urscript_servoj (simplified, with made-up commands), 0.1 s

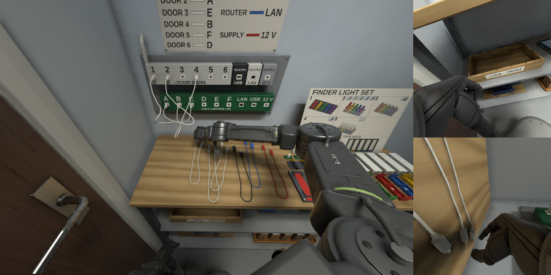R joints 78 53 -93 97 35 -36 0, 642 -240 858, 59 -39 -71, 55 84 0, 12, tips 13 22 105, 12 57 105, 6 36 62, -8 33 56, -18 33 50. L joints -29 4 -26 126 0 -69 23, 265 17 661, -23 -32 -92, -97 13 20, 81, tips 13 10 103, 18 -89 104, 3 -90 105, -11 -90 102, -24 -88 86. Torso joints 645. Base. Head -24 40. Camera 130 -36 1325, 70 -31 -64, -41 -91 0
right: servoj([1.3539, 0.9295, -1.6246, 1.6977, 0.6075, -0.6370, 0.0017])
right: rq_move(217)
right: set_thumb([0.013, 0.022, 0.105])
right: set_index([0.012, 0.057, 0.105])
right: set_middle([0.006, 0.036, 0.062])
right: set_ring([-0.008, 0.033, 0.056])
right: set_little([-0.018, 0.033, 0.050])
left: servoj([-0.5058, 0.0619, -0.4514, 2.2069, -0.0023, -1.1977, 0.3994])
left: rq_move(0)
left: set_thumb([0.013, 0.010, 0.103])
left: set_index([0.018, -0.089, 0.104])
left: set_middle([0.003, -0.090, 0.105])
left: set_ring([-0.011, -0.090, 0.102])
left: set_little([-0.024, -0.088, 0.086])
set_torso([0.645])
set_base([0.000, 0.000, 0.0000])
set_head([-0.4203, 0.6985])

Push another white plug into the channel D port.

right: servoj([1.3526, 0.8465, -1.6186, 1.6245, 0.6014, -0.6460, 0.0104])
right: set_index([0.012, 0.056, 0.105])
left: servoj([-0.5067, 0.0620, -0.4519, 2.2057, -0.0027, -1.1955, 0.3995])
set_base([0.000, 0.000, -0.0002])
set_head([-0.4190, 0.6989])
